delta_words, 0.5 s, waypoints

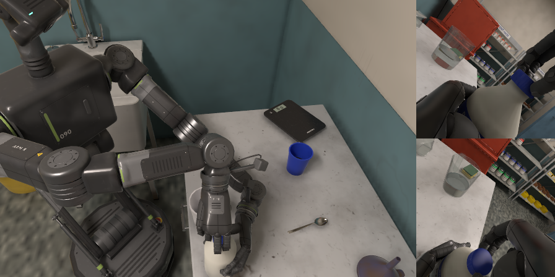R 29 684 326, 0 100 0, 0 0 -100, 34, tips 15 23 124, 24 72 125, 6 71 125, -10 40 62, -21 40 55. L 20 783 319, -86 11 -50, -50 7 87, 74, tips 16 -5 124, 21 -101 126, 4 -88 126, -12 -89 122, -28 -93 108. Camera 880, 0 72 69, 100 0 0

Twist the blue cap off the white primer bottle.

R left 1 up 1 near 1 ccw 47 close 15t501514497i499491498m500493498r500500496l500501497 L near 1 tipaway 1 cw 2 close 15t501467496i500509502m500515498r500505500l500502500
